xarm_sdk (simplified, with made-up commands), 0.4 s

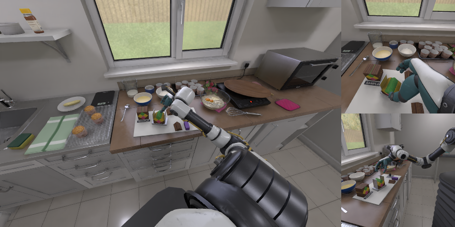R 505 -368 1070, 39 42 -82, 73 -68 0, 67, tips 15 6 124, 24 88 125, 6 88 125, -10 40 66, -21 39 60. Base. Head -40 43. Camera 57 -58 1527, 55 -47 -69, -64 -77 0
arm.set_servo_cartesian([504.9, -368.3, 1070.2, 179.9, -34.6, 47.3])
arm.set_gripper_position(594)
arm.move_thumb(15.2, 5.6, 124.0)
arm.move_index(23.8, 87.5, 124.9)
arm.move_middle(6.2, 87.9, 125.3)
arm.move_ring(-9.8, 40.0, 66.2)
arm.move_little(-21.1, 39.4, 59.7)
base.move(0.0, 0.0, 0.0)
head.move(-40.0, 43.2)

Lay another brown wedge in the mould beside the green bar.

arm.set_servo_cartesian([456.6, -392.1, 1039.3, 179.8, -17.7, 54.4])
arm.set_gripper_position(593)
arm.move_thumb(15.3, 5.2, 124.0)
arm.move_index(23.8, 87.7, 124.9)
arm.move_middle(6.1, 88.2, 125.3)
arm.move_ring(-9.8, 40.0, 66.0)
arm.move_little(-21.8, 39.2, 59.1)
base.move(0.0, 0.2, 0.0)
